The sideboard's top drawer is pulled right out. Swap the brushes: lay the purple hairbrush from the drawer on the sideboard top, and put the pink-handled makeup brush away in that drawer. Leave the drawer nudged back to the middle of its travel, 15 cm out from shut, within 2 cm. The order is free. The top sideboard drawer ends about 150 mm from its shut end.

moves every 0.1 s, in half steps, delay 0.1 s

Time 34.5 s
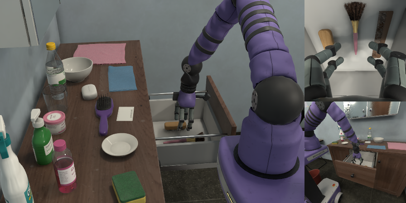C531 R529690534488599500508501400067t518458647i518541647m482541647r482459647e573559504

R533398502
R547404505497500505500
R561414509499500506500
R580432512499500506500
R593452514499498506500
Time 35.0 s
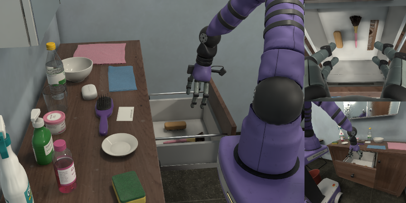C531 R544665536483599499508501400079t518452647i518547646m482547647r482452647e594545491

R602472517499500506500
R607488517499500506500
R606500515499500506500
R597512514499500506500
R572540510500500504500
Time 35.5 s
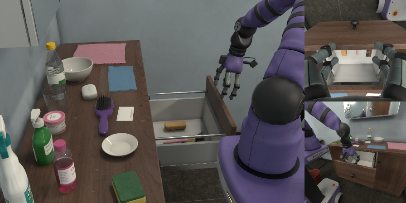C531 R572662540477597499508500400079t518452647i518547646m482547647r482452647e615548483

R544562508500500504500e543554512
R511566504e538562518
R488554500501500503500
R470532497
R457512495
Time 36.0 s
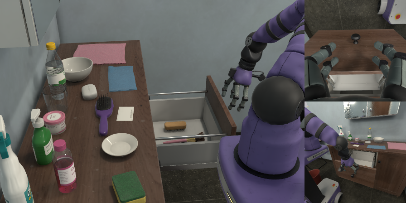C531 R574676541474597498509501400079t518452647i518547646m482547647r482452647e622561488

R453502495
R439500494
R420500493m500501500
R411500492
R408500493
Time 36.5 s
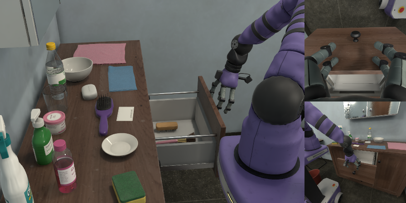C531 R559677539475597499508501400079t518452647i518547646m482548646r482452646e612558493

R411500492
R415500492
R424500493m500501501
R438500493
R451500494
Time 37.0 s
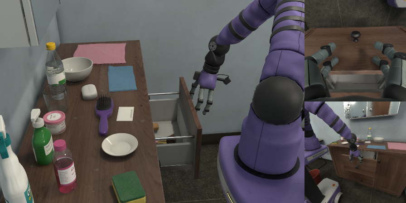C531 R540677538475597499508501400079t518452647i518547646m482548647r482452646e598557498

R463500496
R471500498
R480500498
hold
hold
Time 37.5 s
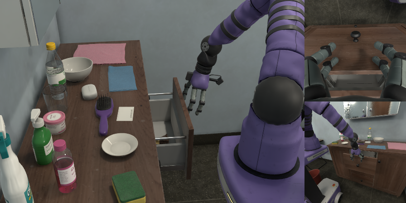C531 R536677537475597499508501400079t518452647i518547646m482548647r482452646e595557499

R504496500499500497500t500499500i500502500m500503500r500499501
R522488501500500496500t500493500i500507500m500509500r500492501
R548474504501500489500t500488500i500513500m500515499r500486500
R563458505501500485500t500483500i500517500m500516499r500484499
R550434505501500482500t500481499i500518500m500516499r500483499
R533414502500500479500t500485500i500515500m500513500r500486500
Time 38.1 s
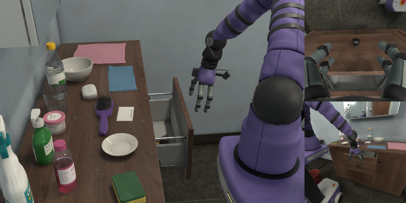C531 R547670538484599499508501400108t518438647i518562647m482563647r482438647e596548493

R521408503500500479500r500491500
R515416501500500484500t500497500
R511436501500500488500
R506458501500500491500
R502480501
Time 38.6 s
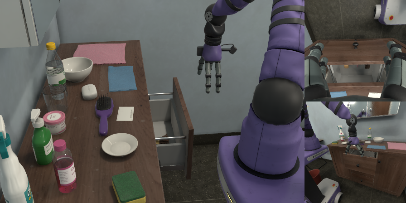C531 R552648539498600500508500400126t518426647i518574647m482574647r482426647e591536483

hold
hold
R500500500
hold
hold
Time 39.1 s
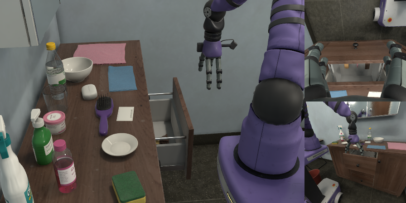C531 R552647539500600500508500400126t518426646i518574647m482574647r482426647e591536483

hold
hold
hold
hold
hold
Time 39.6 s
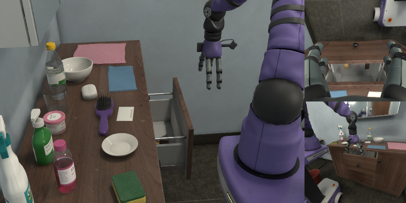C531 R552647539500600500508500400126t518426646i518574647m482574647r482426647e591536483

done
